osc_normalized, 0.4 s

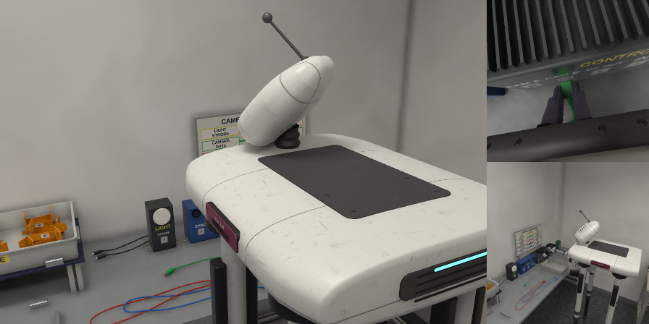R 855 -346 53, 54 -2 -84, -1 -100 1, 15. Base. Camera -586 420 838, 87 -37 -32, -40 -92 -3

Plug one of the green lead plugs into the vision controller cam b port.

[0.036, 0.001, 0.001, 0.000, 0.000, 0.000, 1.00, 0.000, 0.000, 0.000]
